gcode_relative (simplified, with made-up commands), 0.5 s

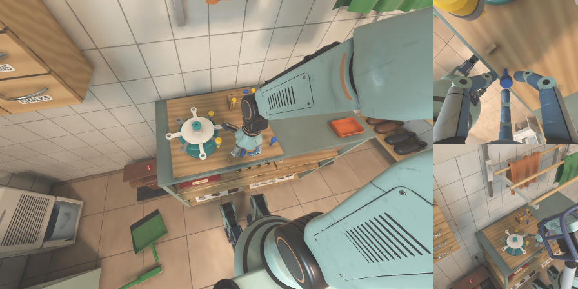R 288 22 74, 1 0 -100, 36 -93 0, 34, tips 0 -25 146, 22 13 146, -22 12 146. Base. Camera 53 194 596, 48 -12 -87, -25 -97 0

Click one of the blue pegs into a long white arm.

G91 G1 X0.0 Y-0.1 Z-0.5 A0.0 B0.0 C0.0 S25.7
M100 (thumb) 0.0 4.1 0.0
M100 (index) -4.3 -2.4 0.1
M100 (middle) 4.0 -2.5 -0.2
